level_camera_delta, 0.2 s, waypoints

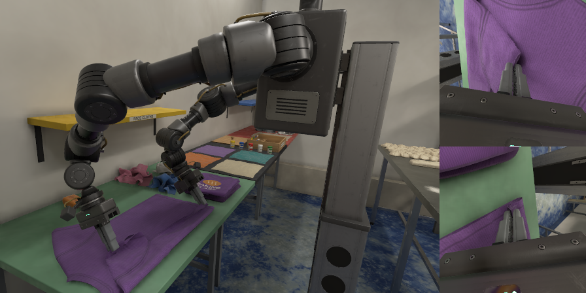R -42 439 906, 59 77 -25, 70 -64 -31, 4. L -266 439 610, 46 87 -19, -80 50 35, 4. Base. Camera 467, 1 23 97, 100 -6 0

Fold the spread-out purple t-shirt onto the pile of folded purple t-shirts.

R500500501500500501496 L500499499500500500496 B500500501
